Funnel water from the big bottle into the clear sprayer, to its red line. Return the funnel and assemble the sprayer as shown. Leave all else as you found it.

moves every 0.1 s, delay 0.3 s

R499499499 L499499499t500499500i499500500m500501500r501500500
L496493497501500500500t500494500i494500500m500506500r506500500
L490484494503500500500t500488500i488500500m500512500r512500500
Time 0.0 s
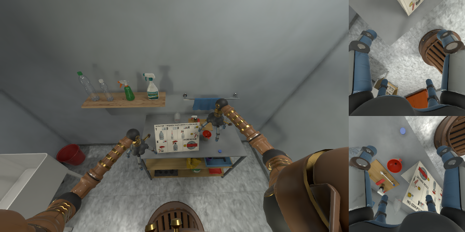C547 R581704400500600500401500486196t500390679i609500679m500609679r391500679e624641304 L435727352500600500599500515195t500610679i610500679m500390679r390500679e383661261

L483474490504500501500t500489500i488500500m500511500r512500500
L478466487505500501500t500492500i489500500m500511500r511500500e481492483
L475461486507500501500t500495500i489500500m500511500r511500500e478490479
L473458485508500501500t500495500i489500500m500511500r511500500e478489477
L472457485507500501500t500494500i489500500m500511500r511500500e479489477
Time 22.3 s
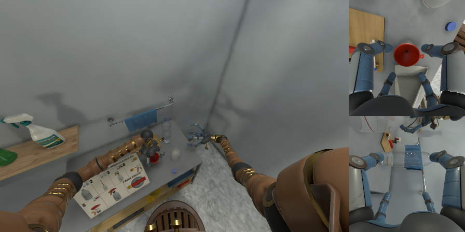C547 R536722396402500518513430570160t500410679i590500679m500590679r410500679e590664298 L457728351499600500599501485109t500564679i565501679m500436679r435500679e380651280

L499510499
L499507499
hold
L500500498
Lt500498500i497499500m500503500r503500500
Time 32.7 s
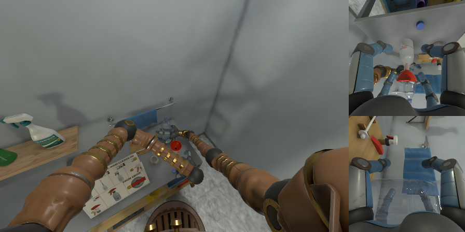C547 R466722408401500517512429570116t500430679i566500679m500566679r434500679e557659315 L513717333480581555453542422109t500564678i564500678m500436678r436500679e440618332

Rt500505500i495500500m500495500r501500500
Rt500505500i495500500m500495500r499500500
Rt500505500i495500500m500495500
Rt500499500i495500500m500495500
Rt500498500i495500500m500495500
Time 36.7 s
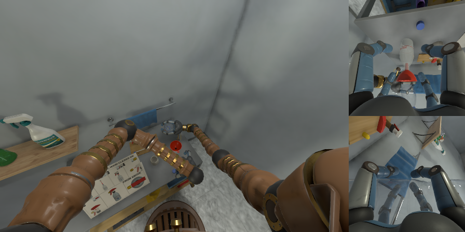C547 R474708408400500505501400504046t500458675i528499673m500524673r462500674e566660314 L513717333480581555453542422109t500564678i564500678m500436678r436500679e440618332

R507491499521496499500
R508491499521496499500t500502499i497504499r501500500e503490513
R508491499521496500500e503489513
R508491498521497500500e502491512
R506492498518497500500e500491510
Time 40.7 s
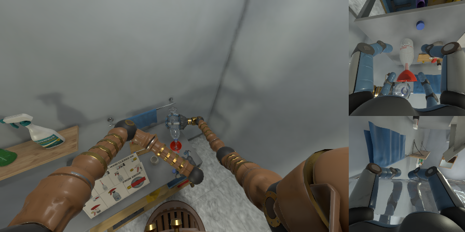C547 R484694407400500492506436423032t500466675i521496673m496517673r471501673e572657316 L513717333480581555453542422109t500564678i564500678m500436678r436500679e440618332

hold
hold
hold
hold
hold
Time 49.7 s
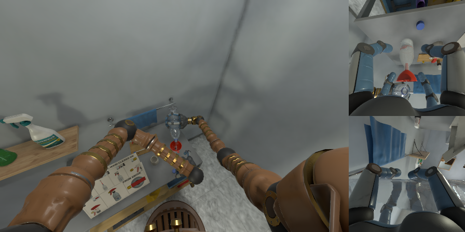C547 R484692407400500492506440420032t500466675i521496673m496517673r471501673e573658315 L513717333480581555453542422109t500564678i564500678m500436678r436500679e440618332

hold
hold
hold
hold
hold
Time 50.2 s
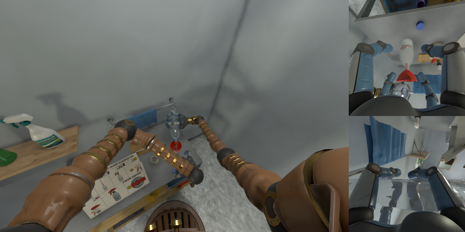C547 R484691407400500492506440420032t500466675i521496673m496517673r471501673e573658315 L513717333480581555453542422109t500564678i564500678m500436678r436500679e440618332

hold
hold
R499498498
R499497498501500499500
hold
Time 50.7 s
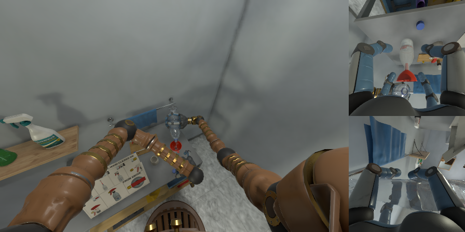C547 R484691407400500492506440420032t500466675i521496673m496517673r471501673e573658315 L513717333480581555453542422109t500564678i564500678m500436678r436500679e440618332

R499498498500500500500
hold
hold
hold
hold
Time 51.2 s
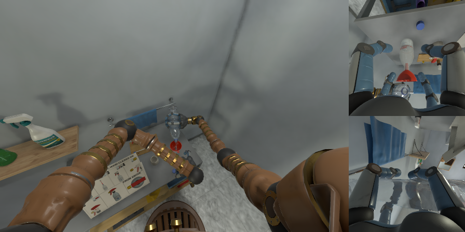C547 R484691407400500492506441420032t500466675i521496673m496517673r471501673e573658315 L513717333480581555453542422109t500564678i564500678m500436678r436500679e440618332

hold
hold
hold
hold
hold
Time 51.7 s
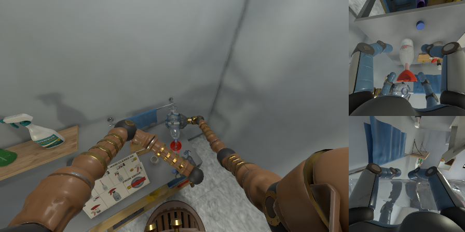C547 R484691407400500492506441420032t500466675i521496673m496517673r471501673e573658315 L513717333480581555453542422109t500564678i564500678m500436678r436500679e440618332

hold
hold
hold
hold
hold
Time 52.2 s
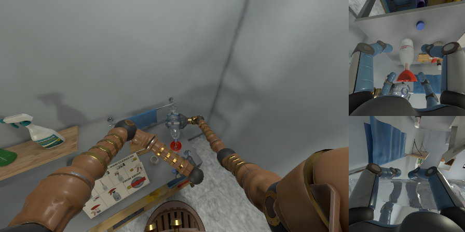C547 R484691407400500492506441420032t500466675i521496673m496517673r471501673e573658315 L513717333480581555453542422109t500564678i564500678m500436678r436500679e440618332

hold
hold
hold
hold
hold
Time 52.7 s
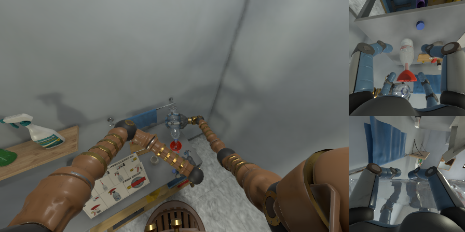C547 R484691407400500492506441420032t500466675i521496673m496517673r471501673e573658315 L513717333480581555453542422109t500564678i564500678m500436678r436500679e440618332

hold
hold
hold
hold
hold
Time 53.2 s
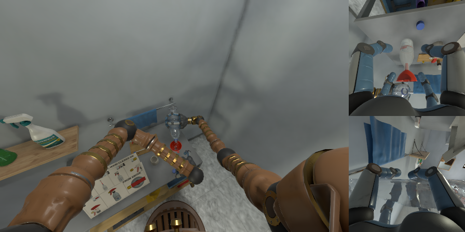C547 R484691407400500492506441420032t500466675i521496673m496517673r471501673e573658315 L513717333480581555453542422109t500564678i564500678m500436678r436500679e440618332

hold
hold
hold
hold
hold
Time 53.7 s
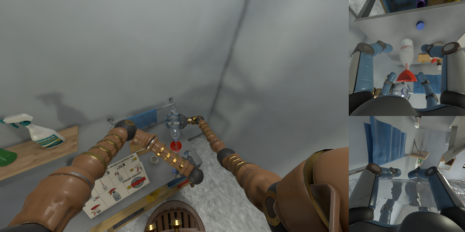C547 R484691407400500492506441420032t500466675i521496673m496517673r471501673e573658315 L513717333480581555453542422109t500564678i564500678m500436678r436500679e440618332

hold
hold
hold
hold
hold
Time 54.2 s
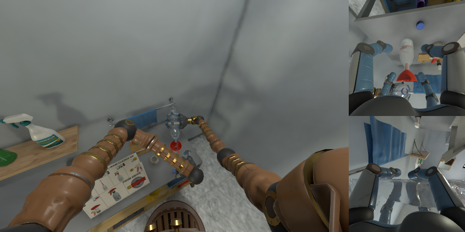C547 R484691407400500492506441420032t500466675i521496673m496517673r471501673e573658315 L513717333480581555453542422109t500564678i564500678m500436678r436500679e440618332

hold
hold
R499500499499500499500
R499506500495500499500
R499511500492500499500
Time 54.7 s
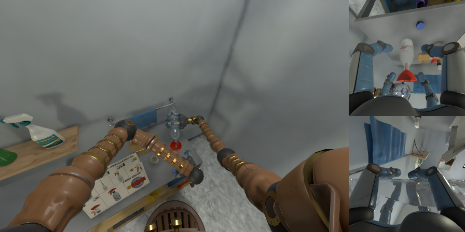C547 R484691407400500492506441420032t500466675i521496673m496517673r471501673e573658315 L513717333480581555453542422109t500564678i564500678m500436678r436500679e440618332

R499512500492500499500
R499510500493500499500
R499505499495500499500
hold
hold
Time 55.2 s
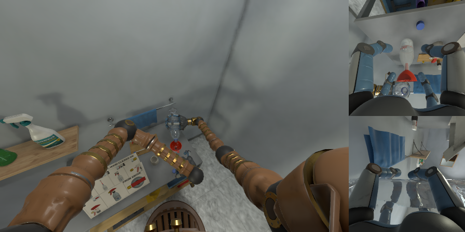C547 R483696408400500492506432427032t500466675i521496673m496517673r471501673e571656317 L513717333480581555453542422109t500564678i564500678m500436678r436500679e440618332

hold
hold
hold
hold
R499498498501500499500
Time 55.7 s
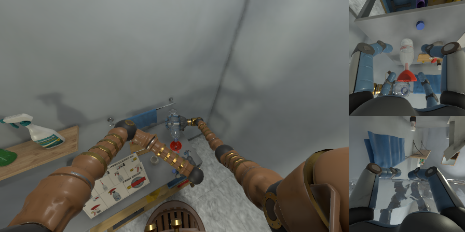C547 R483697408400500492506430429032t500466675i521496673m496517673r471501673e570655319 L513717333480581555453542422109t500564678i564500678m500436678r436500679e440618332

hold
hold
hold
hold
hold
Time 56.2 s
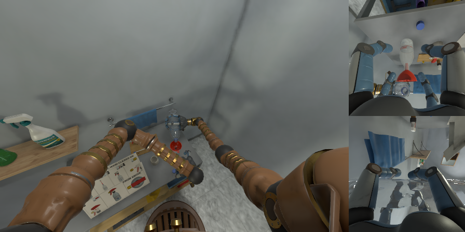C547 R483697408400501492505430428032t500466675i521496673m496517673r471501673e571656318 L513717333480581555453542422109t500564678i564500678m500436678r436500679e440618332

hold
hold
R500499498500500500500
hold
hold
